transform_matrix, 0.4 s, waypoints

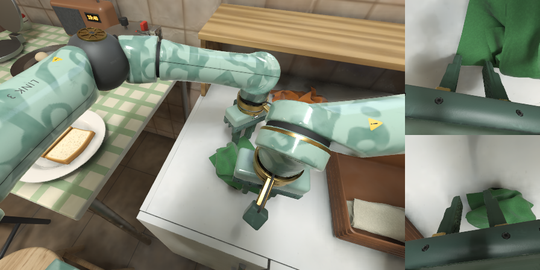R 419 -37 72, 8 0 -100, -3 100 0, 34. L 586 20 27, 0 0 -100, -72 69 0, 34. Base. Head 19 52. Camera 243 24 449, 58 20 -79, 32 -95 0
right matrix: -0.997 -0.027 0.076 0.419 -0.028 1.000 -0.002 -0.037 -0.076 -0.004 -0.997 0.072; gripper: 0.034
left matrix: -0.691 -0.723 0.002 0.586 -0.723 0.691 0.002 0.020 -0.003 0.000 -1.000 0.027; gripper: 0.034
base: 0.000 0.000 0.000
head: 0.324 0.905

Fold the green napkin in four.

left matrix: -0.691 -0.723 0.002 0.586 -0.723 0.691 0.002 0.020 -0.003 -0.001 -1.000 0.011
